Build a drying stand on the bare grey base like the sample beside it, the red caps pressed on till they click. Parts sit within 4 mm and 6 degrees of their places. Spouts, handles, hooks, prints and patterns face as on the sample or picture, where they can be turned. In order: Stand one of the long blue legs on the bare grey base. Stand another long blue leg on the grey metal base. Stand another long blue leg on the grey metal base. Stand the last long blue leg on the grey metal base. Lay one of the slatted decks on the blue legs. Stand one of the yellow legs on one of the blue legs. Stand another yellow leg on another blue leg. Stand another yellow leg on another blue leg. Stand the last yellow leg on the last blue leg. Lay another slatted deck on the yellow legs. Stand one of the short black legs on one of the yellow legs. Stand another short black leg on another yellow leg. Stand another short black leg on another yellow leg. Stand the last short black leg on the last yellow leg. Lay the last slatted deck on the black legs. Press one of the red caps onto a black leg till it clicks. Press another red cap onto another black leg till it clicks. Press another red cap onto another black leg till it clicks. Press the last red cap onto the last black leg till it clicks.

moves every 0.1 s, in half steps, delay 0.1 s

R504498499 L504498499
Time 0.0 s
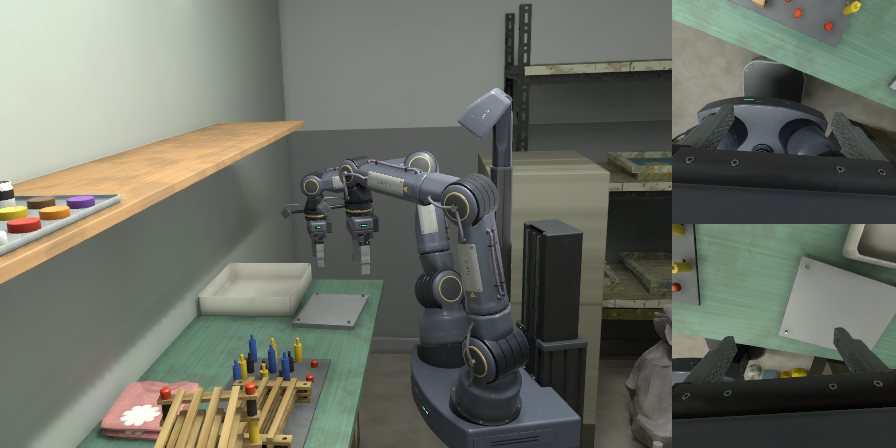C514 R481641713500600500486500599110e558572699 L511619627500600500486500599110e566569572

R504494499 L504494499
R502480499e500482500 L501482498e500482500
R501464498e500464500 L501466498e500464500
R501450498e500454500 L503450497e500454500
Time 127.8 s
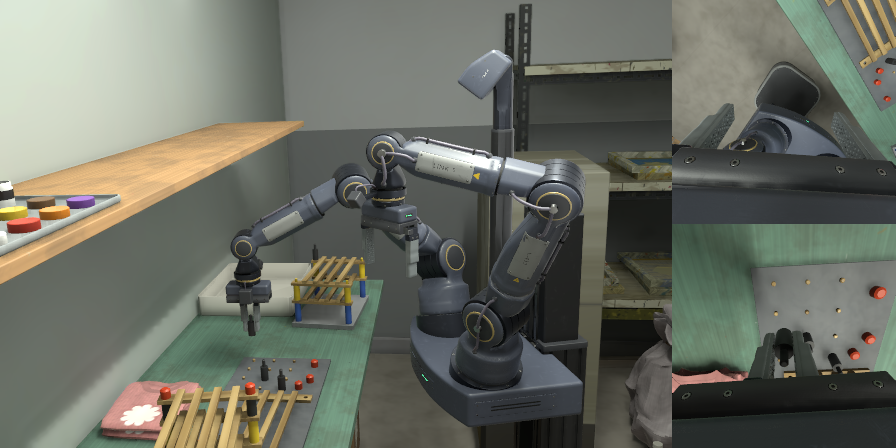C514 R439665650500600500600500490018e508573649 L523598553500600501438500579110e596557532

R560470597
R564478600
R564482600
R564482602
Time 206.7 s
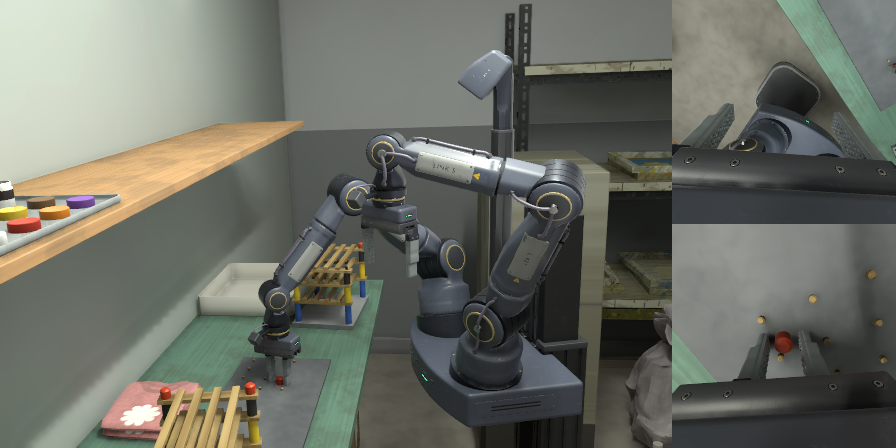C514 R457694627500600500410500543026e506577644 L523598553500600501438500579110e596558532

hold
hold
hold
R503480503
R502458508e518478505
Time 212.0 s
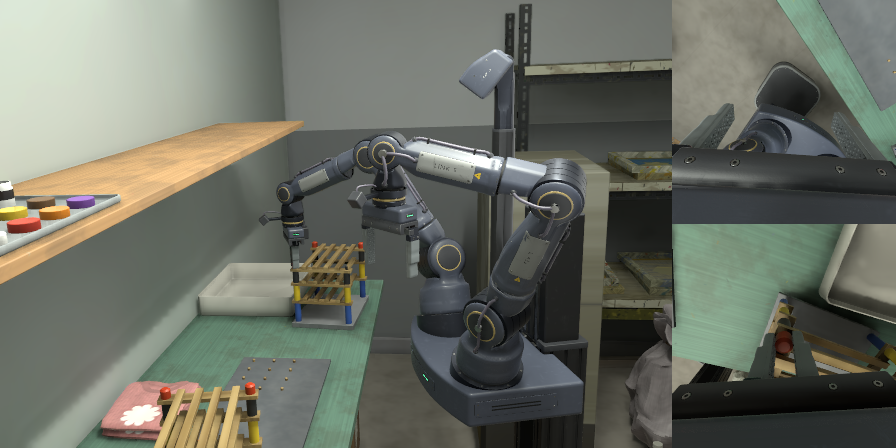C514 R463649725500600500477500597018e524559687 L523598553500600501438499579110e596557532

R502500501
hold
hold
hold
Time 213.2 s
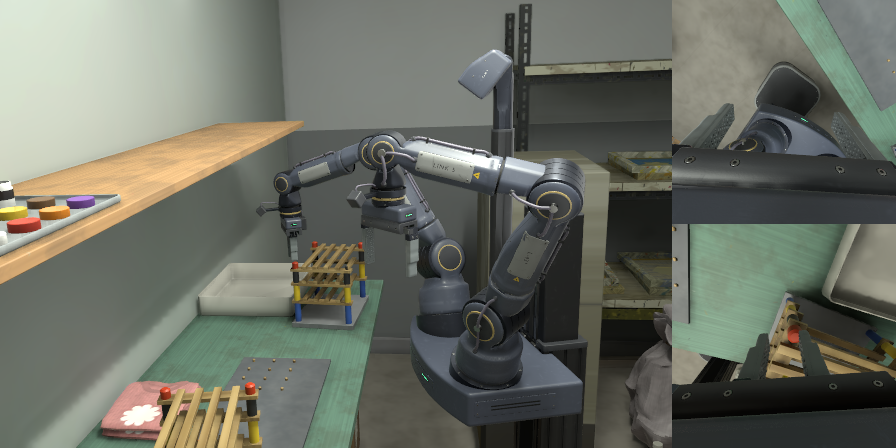C514 R462640719500600500477500597032e527556686 L523598554500600500438500579110e596557532

R478538398e484502455
R477542390500504500500e481506451
R477542390e479508452
R476540392499504502500e477512451
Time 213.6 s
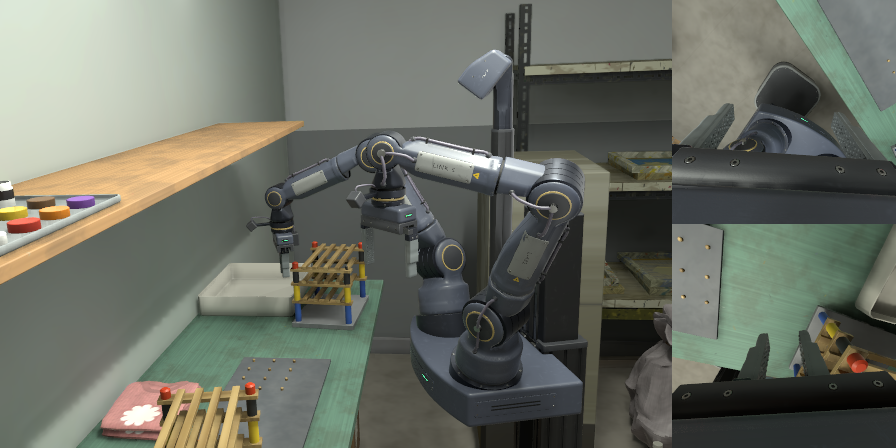C514 R457648698501600501480500598032e525557678 L523598553500600500438500579110e596557532

R476540392
R476538394500504500500
R476540392
R476540394500504500500
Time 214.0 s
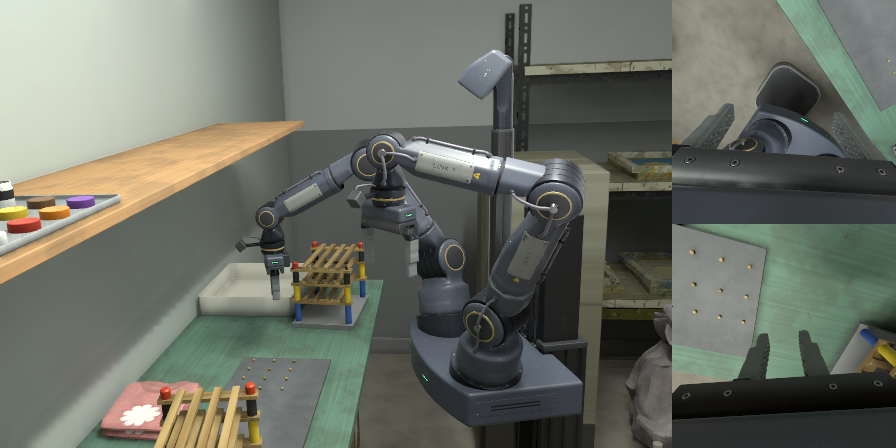C514 R451656675500600501482499598032e520560667 L523598553500600500438500579110e596557532

R476538394
R477538396498502501500
R478538398498502501500e475538439
R478536406499504502500
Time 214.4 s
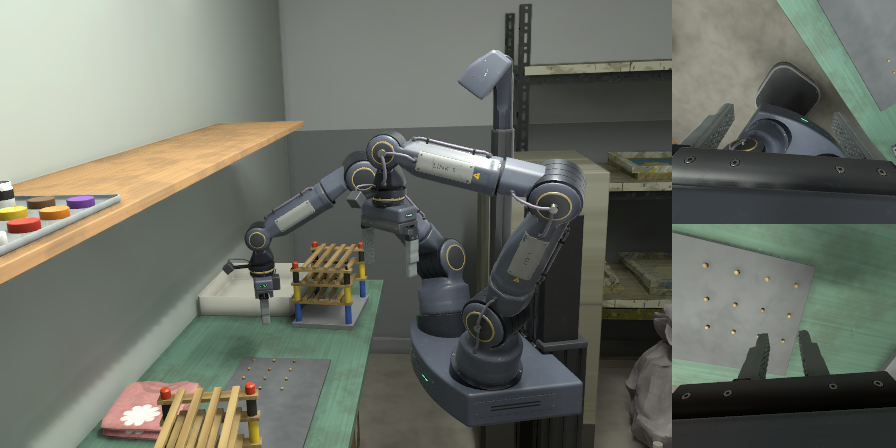C514 R446665653501600500484500599032e514566655 L523598553500600501438500579110e596558532

R484526427
R491516455
R496508478500500500500
hold
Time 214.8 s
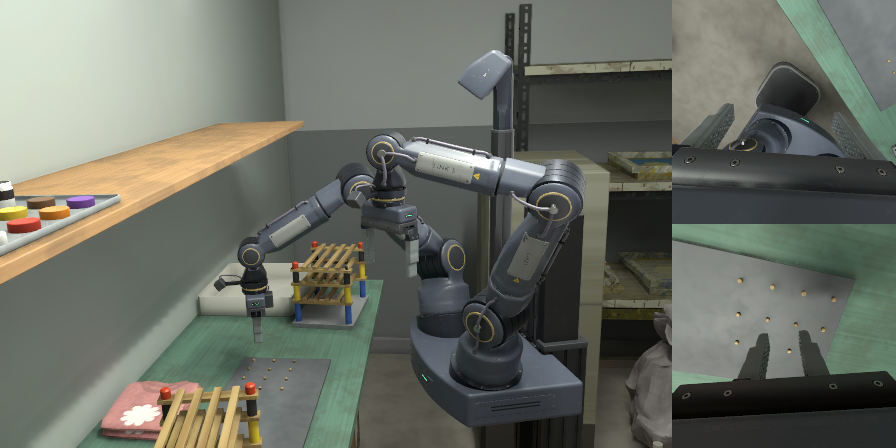C514 R443670640500600500486500599032e511572645 L523598553500600501438500579110e596558532

hold
hold
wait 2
R501498504
hold
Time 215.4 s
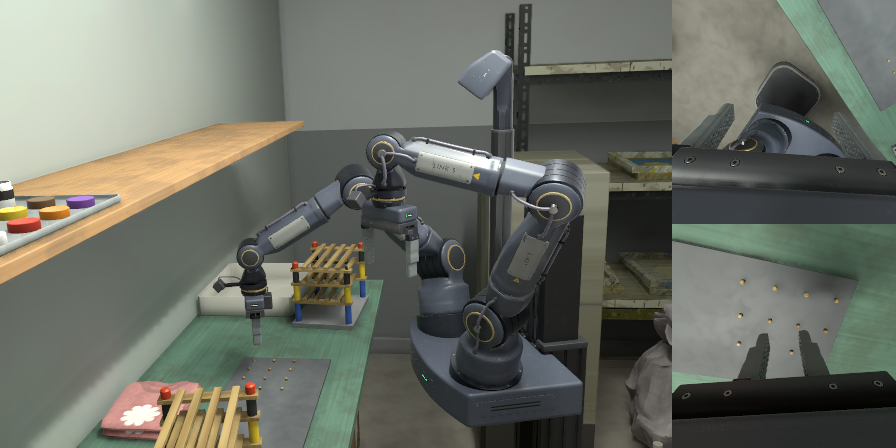C514 R443670639500600500486500599032e511573645 L523598553500600501438500579110e596558532

hold
R503498503
hold
B500501500
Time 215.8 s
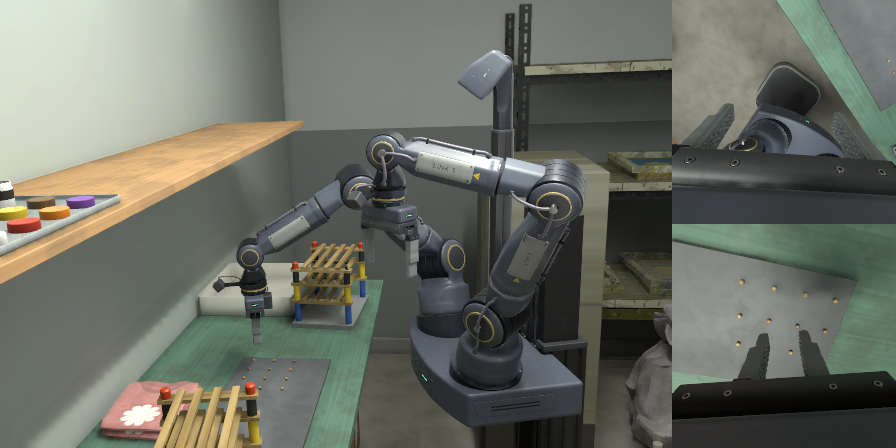C514 R443670640500600500486500599032e511573645 L523598553500600501438500579110e596558532

B503507500
B509518500
B516531500
B521542500
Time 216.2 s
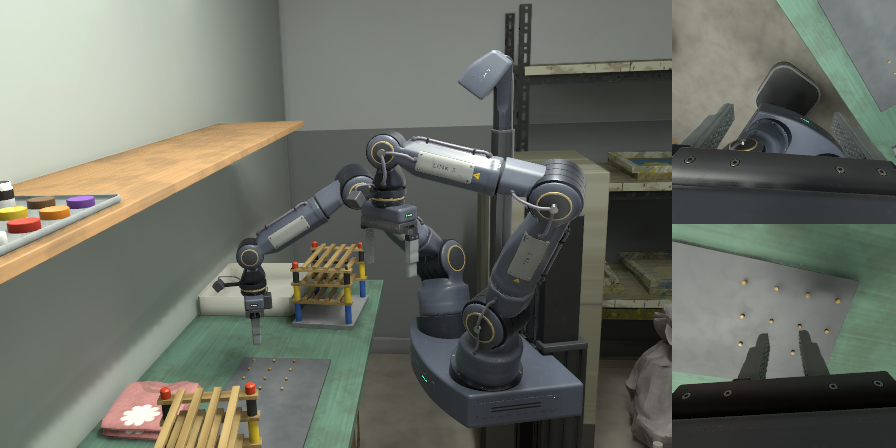C514 R442670637500600500486500599032e510572642 L522597551500600500438500579110e595558529

B525550500
B528556500
B528556501
B527554501
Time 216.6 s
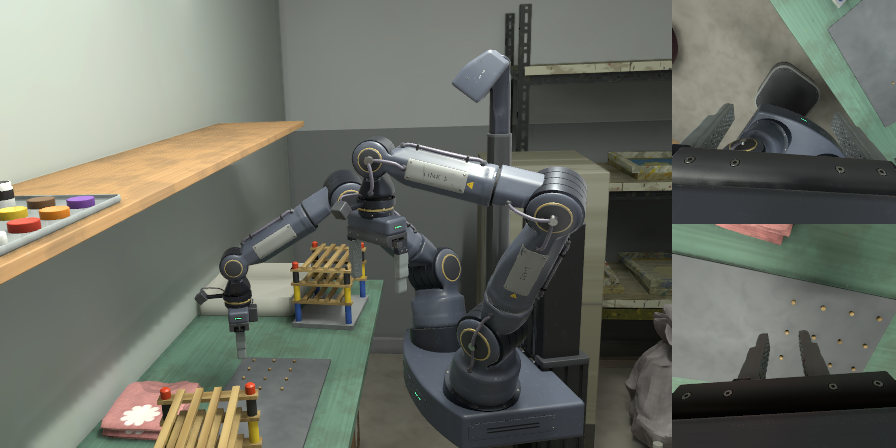C514 R434670615500600500486500599032e502573620 L515598529500600500438500579110e588558508

B524549500
B520540500
B515530500
B509518500
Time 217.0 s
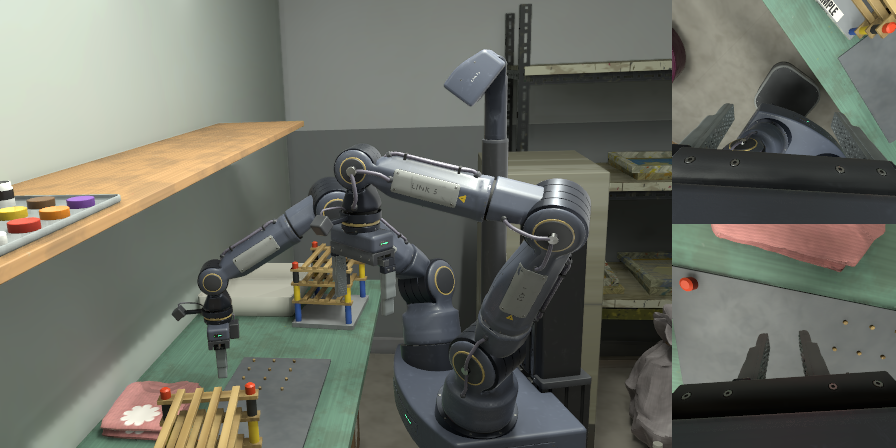C514 R427670593500600501486499599032e495572599 L508598506500600501438499579110e581558486

hold
hold
hold
hold
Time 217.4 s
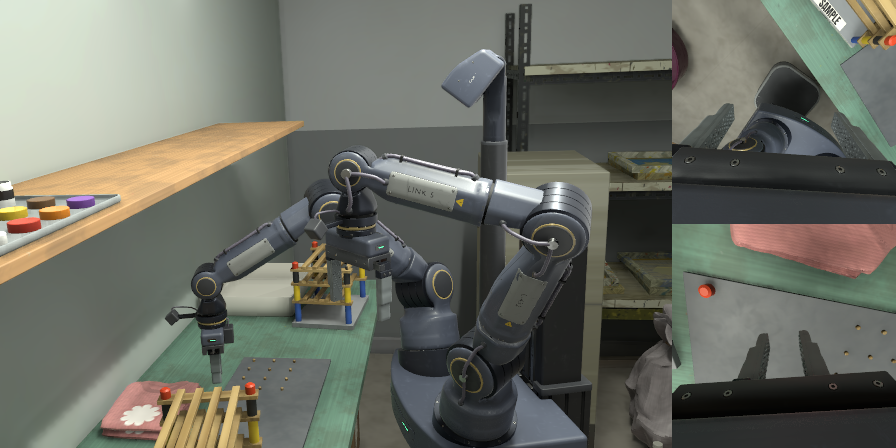C514 R426670589500600500486500599032e494572594 L506598502500600501438500579110e579558481

hold
hold
hold
hold
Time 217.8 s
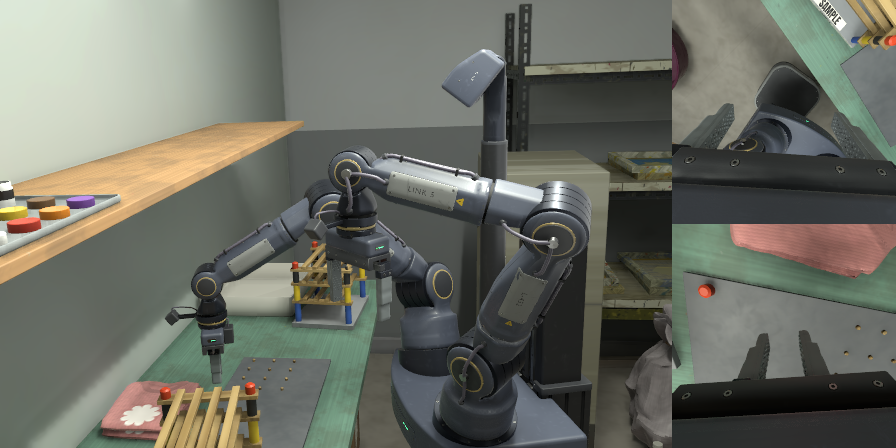C514 R426670588500600500486500599032e494572594 L506598502500600501438500579110e579558481

R498504486
R492510467500502500500
R487518443500504500500
R483524428500504500500
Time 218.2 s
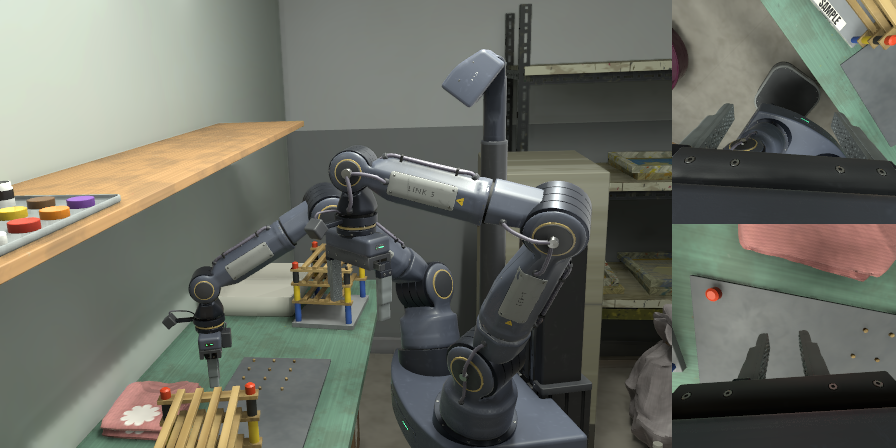C514 R424672584500600500487500599032e493574592 L506598502500600501438500579110e579558481

R479526416500504500500
R476528413500506500500
R480530418498506501500
R483532428498506501500
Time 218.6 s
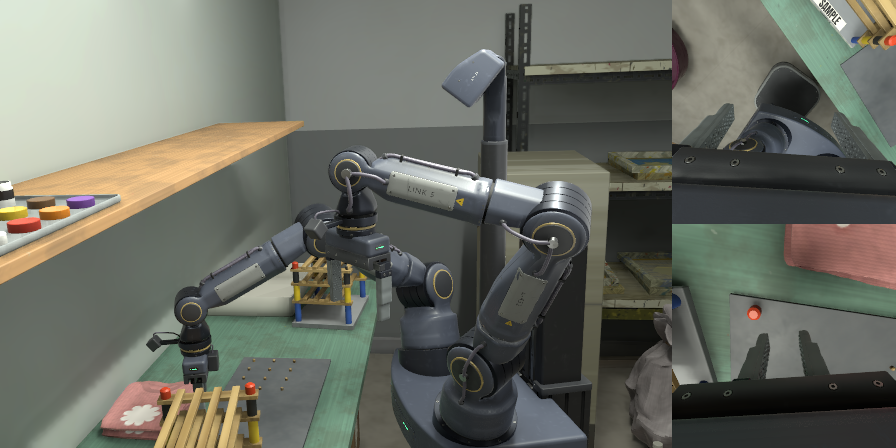C514 R420678566501600501490499600032e489584583 L506598502500600501438500579110e579558481

R489530455
R497526482
R499516496
hold
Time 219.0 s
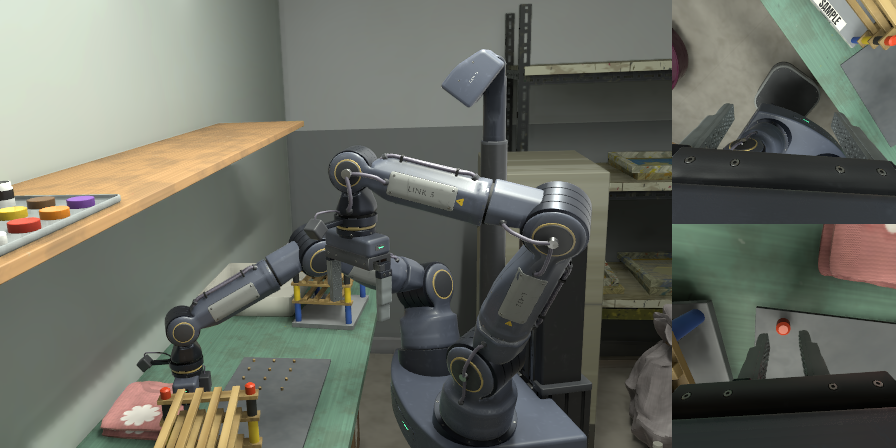C514 R418684558501600500492500600032e486593579 L506598502500600501438500579110e579558481

hold
hold
R503518503
R504540505
R504548505
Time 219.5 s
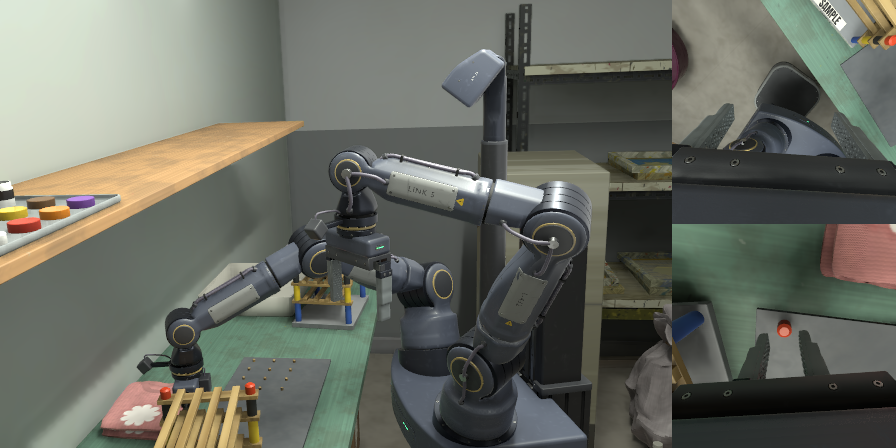C514 R417686557500600500492500600032e486594578 L506598502500600501438500579110e579558481

R502540501
R502524501
hold
hold
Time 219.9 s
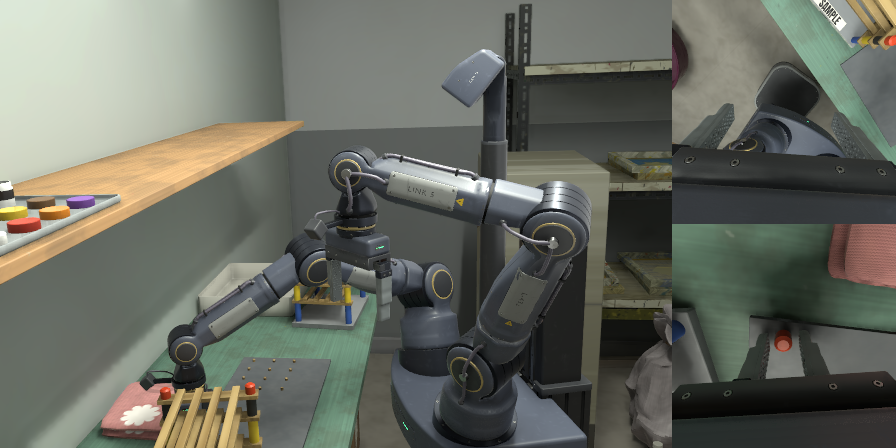C514 R418694558501600500492500600032e484598578 L506598502500600501438500579110e579558481

R501498502501500502467
hold
hold
R502500501
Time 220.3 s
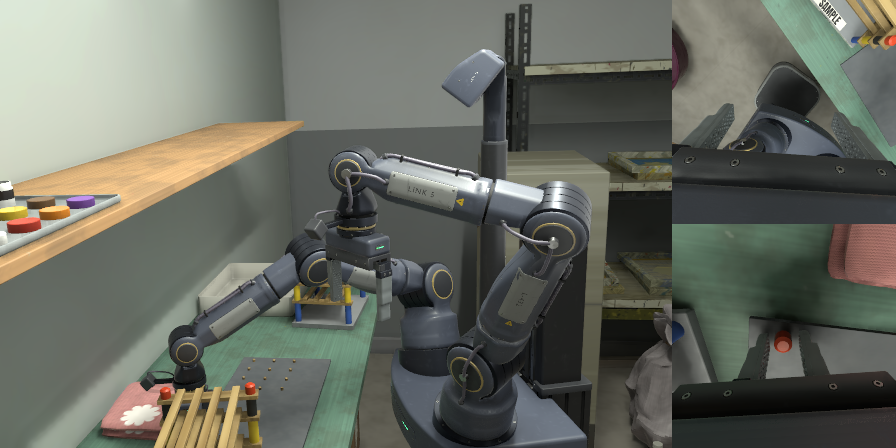C514 R418694558500600501492499600032e484598577 L506598502500600501438500579110e579558481

hold
hold
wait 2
R502480501e505494496
R504458507e511478501
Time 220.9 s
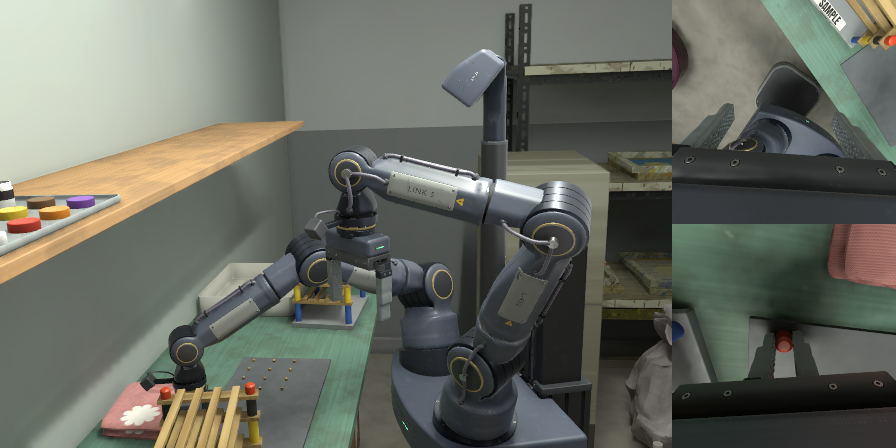C514 R418694558500600501492499600019e484598577 L506598502500600501438500579110e579558481

R514438527e518452511
R528438552
R541444575
R549456592
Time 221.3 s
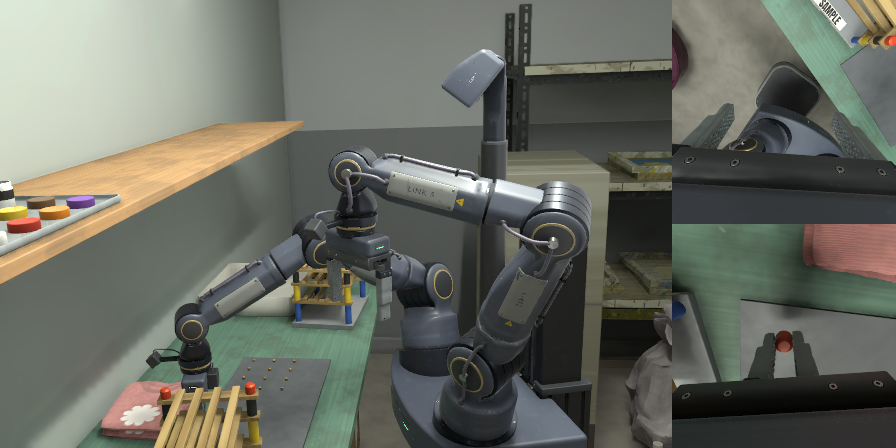C514 R421683565499600500492500600019e488589579 L506598502500600501438500579110e579558481

R553464599499502498500
R553466599
R555466600
R555466598e538446549
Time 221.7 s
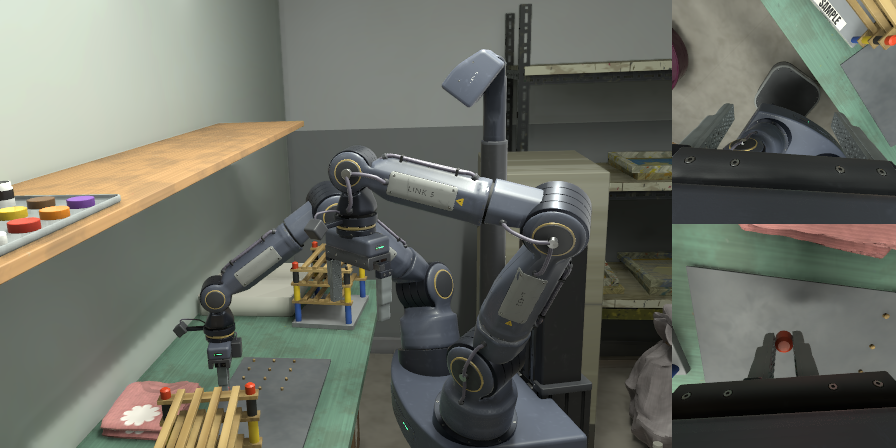C514 R432675585500600500493500600019e495573590 L506598502500600501438500579110e579558481

R553466599
R553464599502502499500
R553466599
R554466597
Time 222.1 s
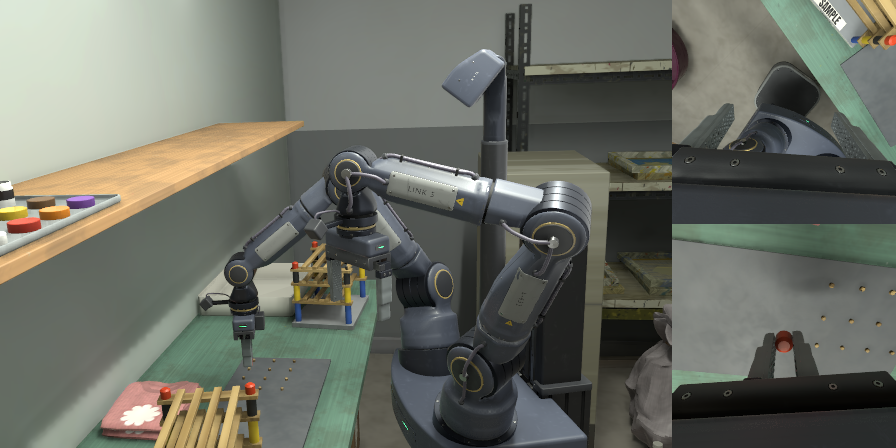C514 R443668605500600500494500600019e503562602 L506598502500600501438500579110e579558481

R555466598
R555466598
R553466599
R553466599500502500500e550478556
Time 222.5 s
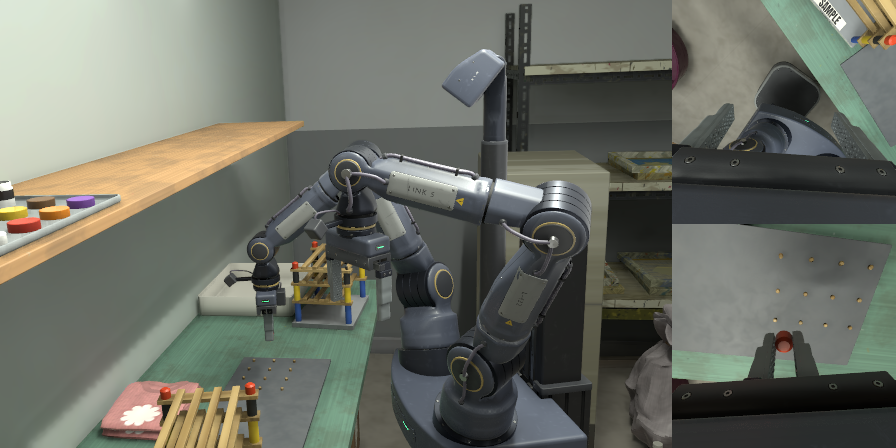C514 R454661626500600500494500600019e513554616 L506598502500600501438500579110e579558481

R552466597e554482555
R554466597
R555464598
R555464600502502499500
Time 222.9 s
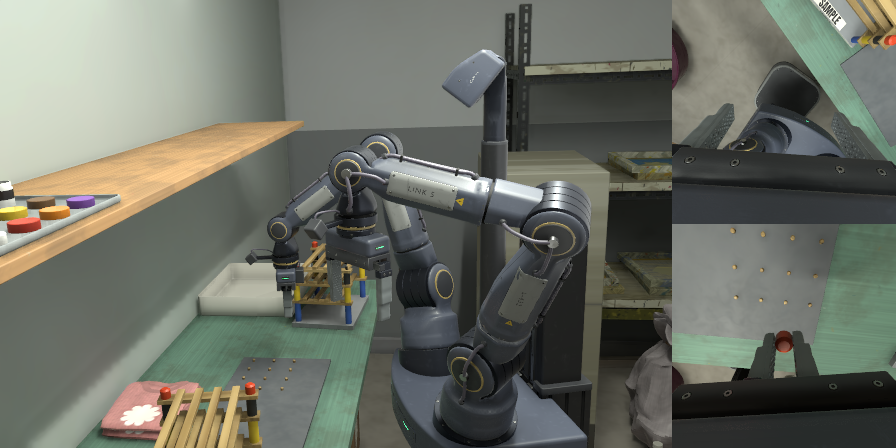C514 R465654646500600500495500600019e525550629 L506598502500600501438500579110e579558481

R554466597
R554466597
R554466597
R555466598
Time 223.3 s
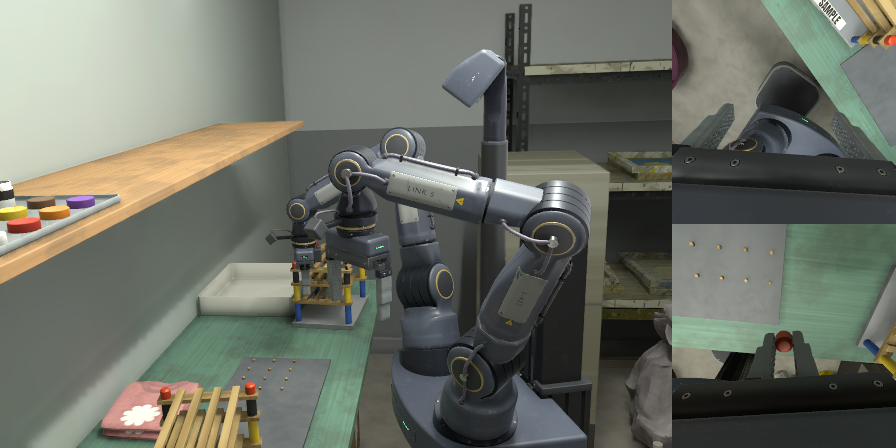C514 R476647666499600500495500600019e540550644 L506598502500600501438500579110e579558481

R552466597499502498500
R552466597
R554464597e546518534
R555464598
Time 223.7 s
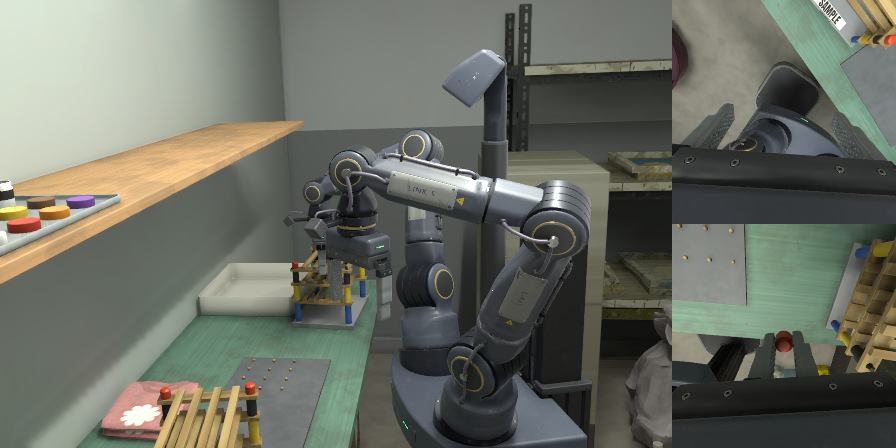C514 R486640687500600500496500600019e552554655 L506598502500600501438500579110e579558481

R555466598502502499500
R551468593
R547472586
R541482575
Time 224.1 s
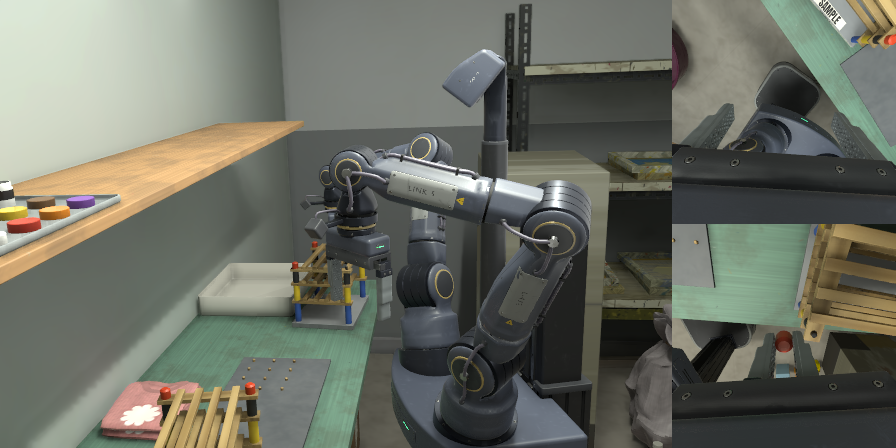C514 R497633707500600500497500600019e558557661 L506598502500600501438500579110e579558481

R528504550
R514520525
R504518507
hold
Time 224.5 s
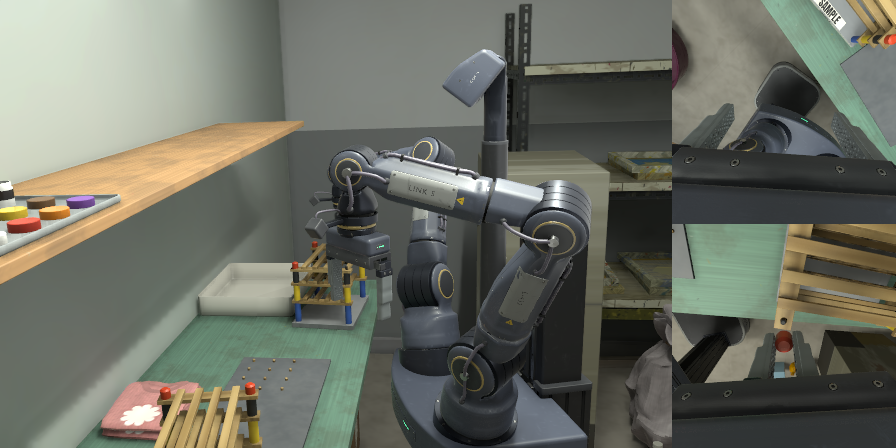C514 R502635716500600500497500600019e560560666 L506598503500600500438500579110e579558481

hold
hold
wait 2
R499498496
R500498494
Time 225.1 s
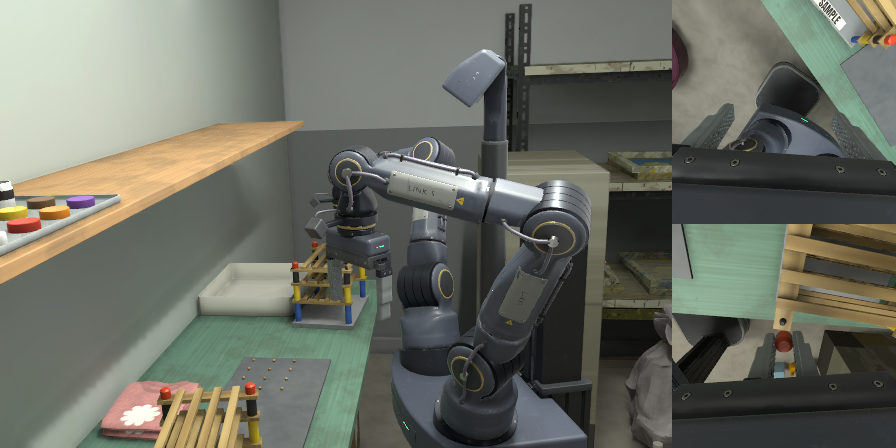C514 R502635716500600500497500600019e561561666 L506598503500600500438500579110e579558481

R501498496
hold
hold
R498522501
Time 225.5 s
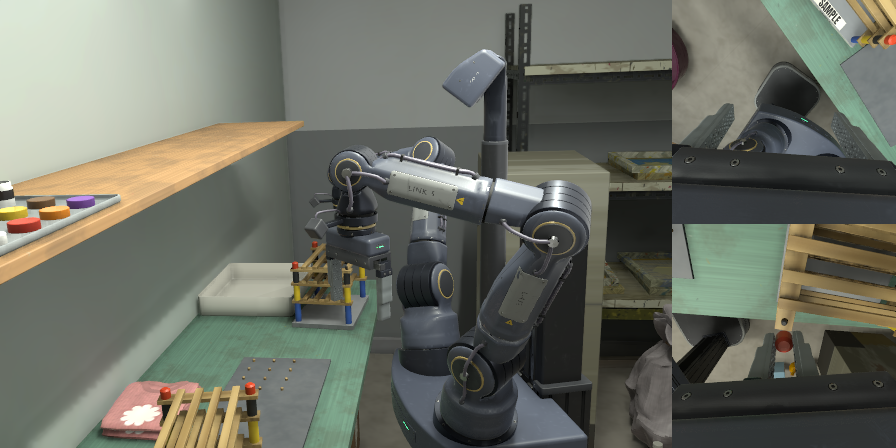C514 R502635716500600500497500600019e560560666 L506598502500600500438500579110e579558481

R498544499
R498550501
R500540500
R501532498
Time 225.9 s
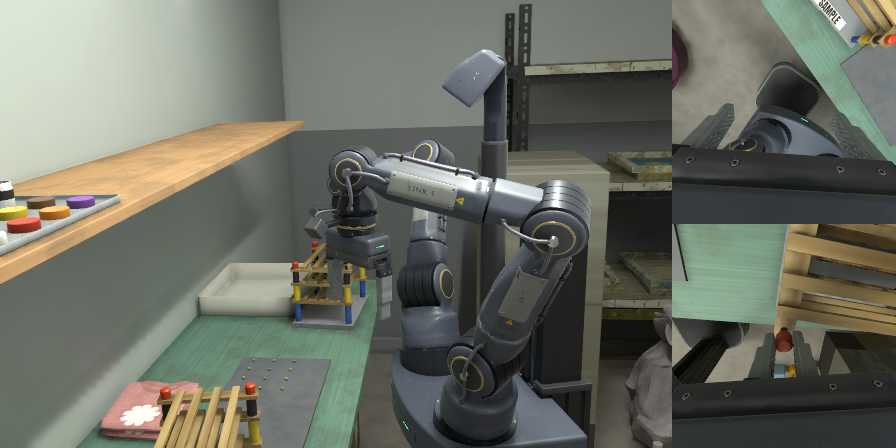C514 R502643716500600500497500600019e561563669 L506598503500600500438500579110e579558481

R502526499
R502524499
R500524500
R501518498
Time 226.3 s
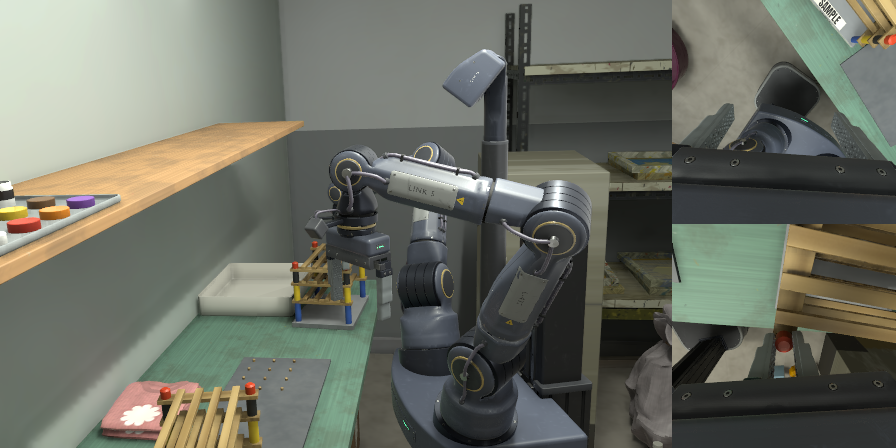C514 R502648716500600501497499600019e561565672 L506598502500600501438500579110e579558481

hold
hold
R500508500
R500500500498500501514
hold
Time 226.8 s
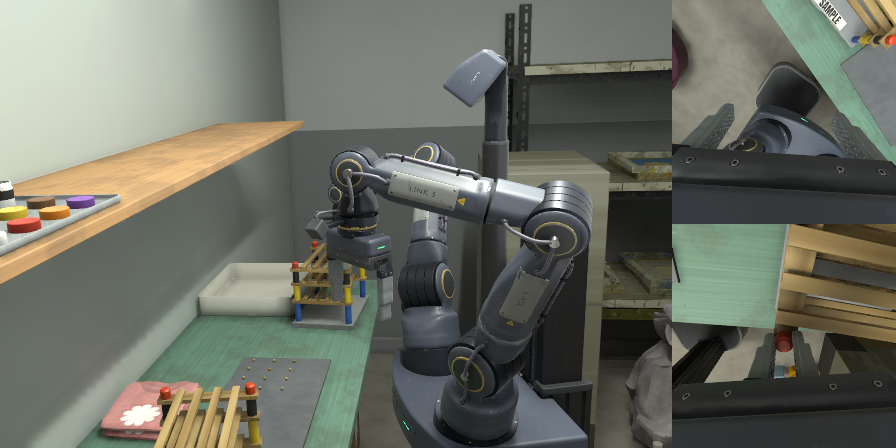C514 R502648716500600501497499600019e561565672 L507598502500600501438500579110e579558481

hold
R502498499
R502492499
R501476498
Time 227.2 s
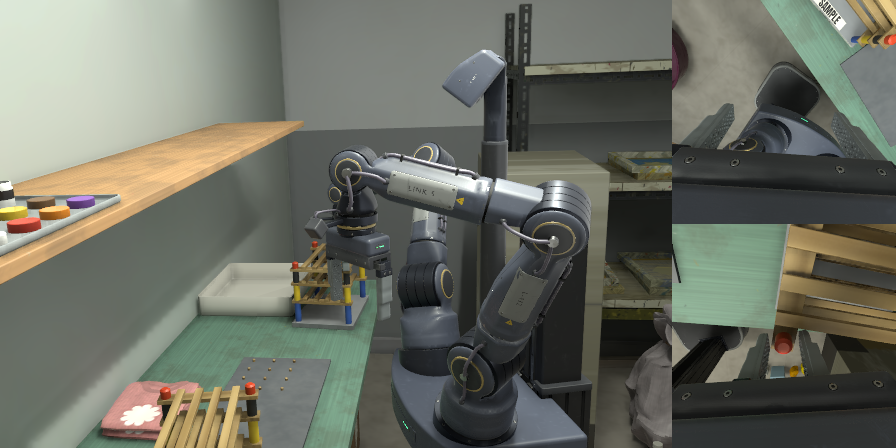C514 R502648716500600500497500600033e562565672 L506598503500600500438500579110e579558481

R499458496
R493446485
R484448467
R470474440
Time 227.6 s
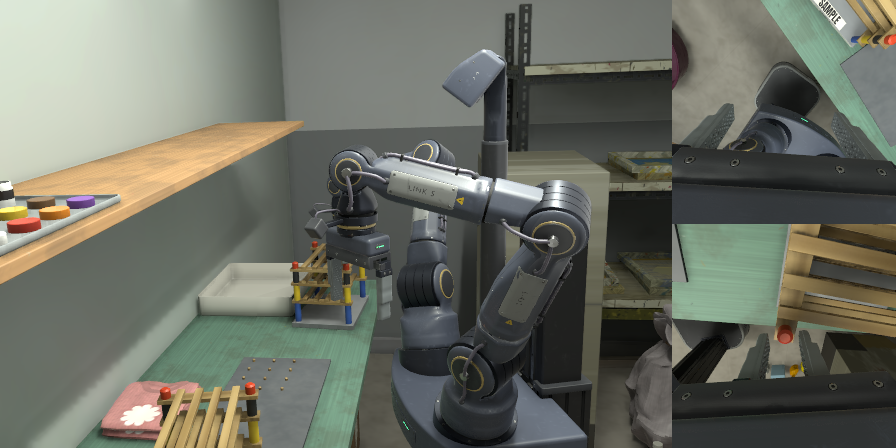C514 R501641715500600500497500600033e561562668 L506598503500600500438500579110e579558481

R456504415500500500540
R447520401500500500540
R447524399500500500540
R446524397500500500540
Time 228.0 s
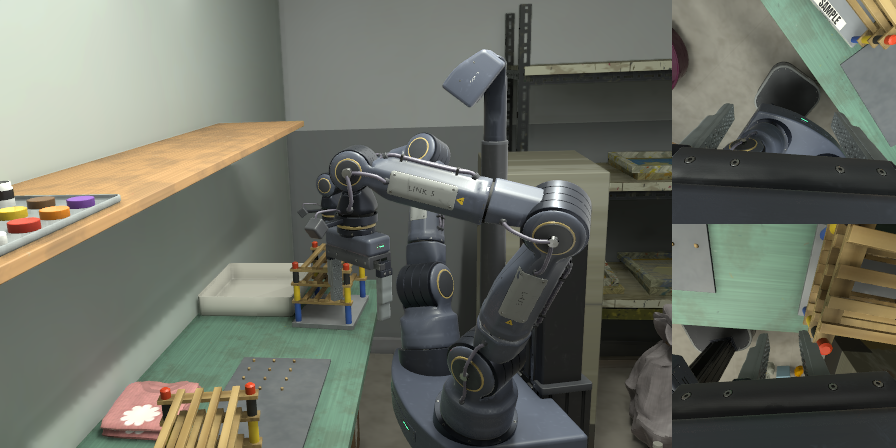C514 R492640699500600501497499600033e556556660 L506598502500600500438500579110e579558481

R447524401498500501540
R450520409498500501540
R457516421501500502535
R459518427
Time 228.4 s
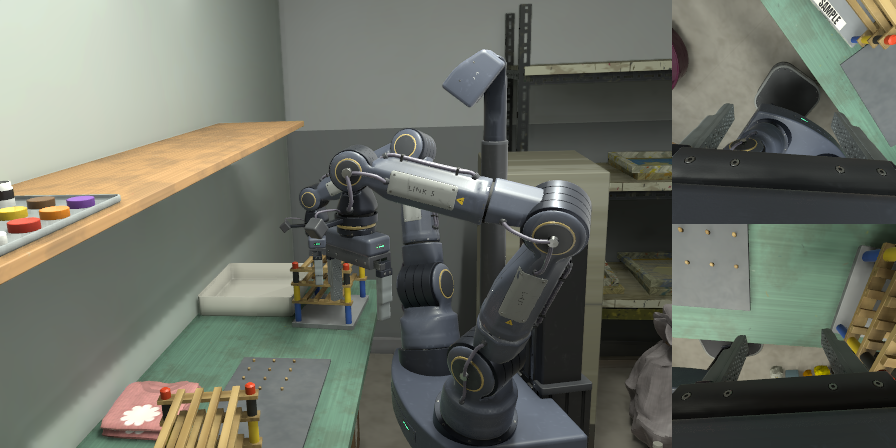C514 R481645679500600500497500600089e544551648 L506598503500600500438500579110e579558481

R456520417
R451522408
R448522403e442500432
R453520414
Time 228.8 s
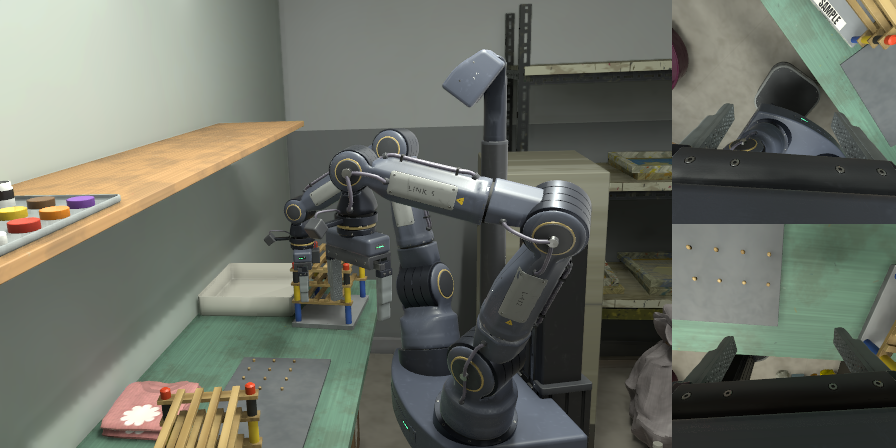C514 R472649662500600501497499600110e533549635 L506598502500600500438500579110e579558481

R465516433
R477510457498500501500
R490504482
hold
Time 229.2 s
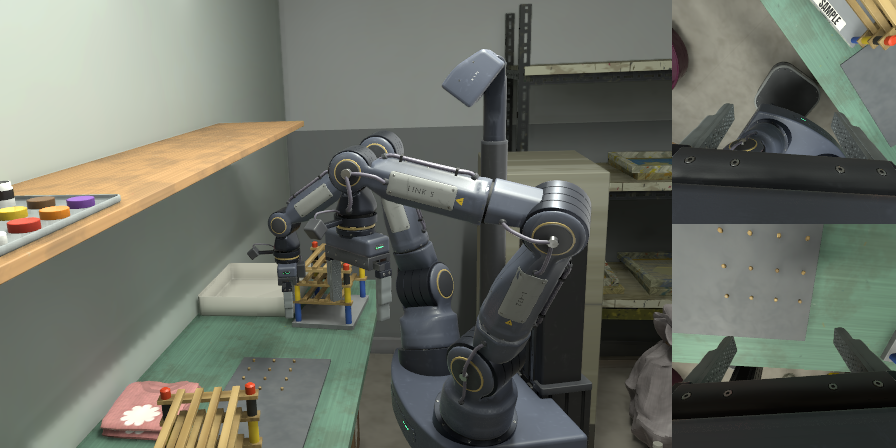C514 R464653647500600501497499600110e524550625 L506598502500600500438500579110e579557481

R502498499
hold
hold
hold
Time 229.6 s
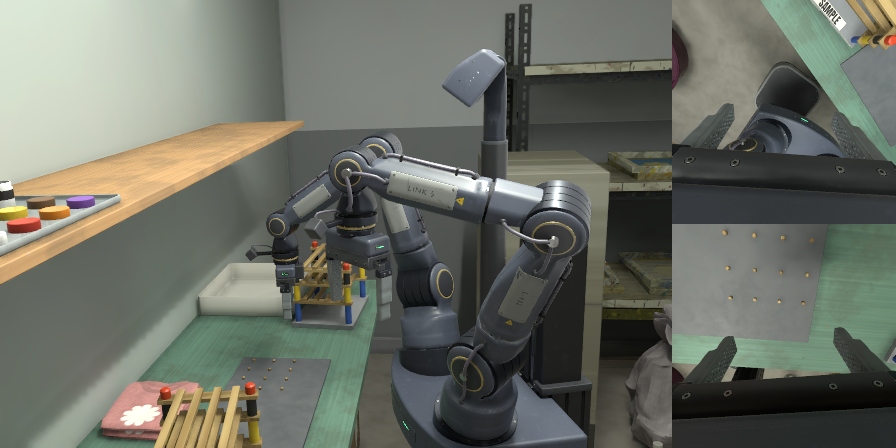C514 R463653646500600500497500600110e524550624 L506598502500600501438500579110e579557481

hold
hold
hold
hold
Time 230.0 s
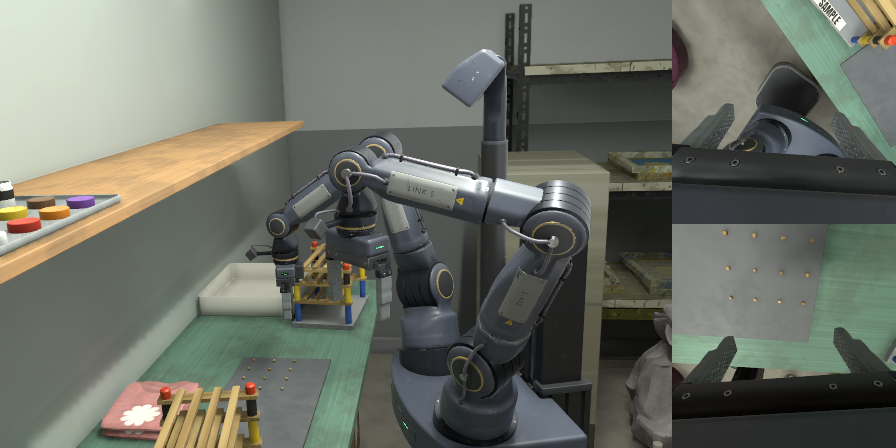C514 R463653646500600500497500600110e524550624 L506598502500600501438500579110e579557481

done
